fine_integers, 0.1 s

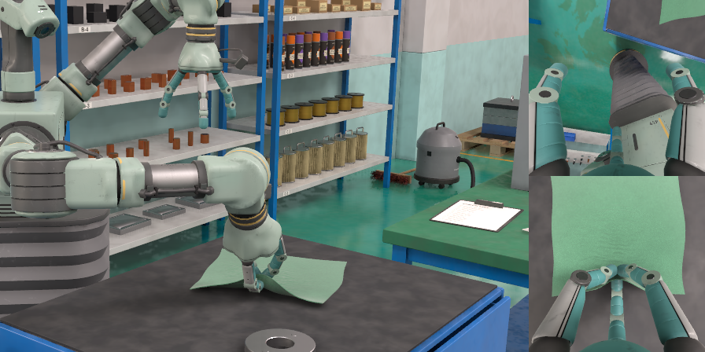R 447 -430 1134, 22 50 -84, 62 -74 -27, 3, tips 0 -8 146, 6 4 146, -11 7 147. L 382 -29 1337, 0 0 -100, 0 -100 0, 142, tips 0 82 147, 71 -41 147, -71 -41 147. Camera 210 -1797 1637, 17 96 -23, 99 -17 3
44702,-43031,113411,-25344,-8158,-5303,311,0,-753,14636,647,441,14641,-1148,674,14688,38221,-2855,133730,-31400,4,46,14210,0,8201,14657,7110,-4105,14652,-7109,-4105,14653

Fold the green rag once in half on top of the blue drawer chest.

44699,-43034,113411,-25344,-8157,-5304,0,0,-632,14594,491,284,14573,-431,255,14474,38220,-2841,133731,-31411,4,30,14210,0,8201,14657,7110,-4105,14652,-7109,-4104,14653
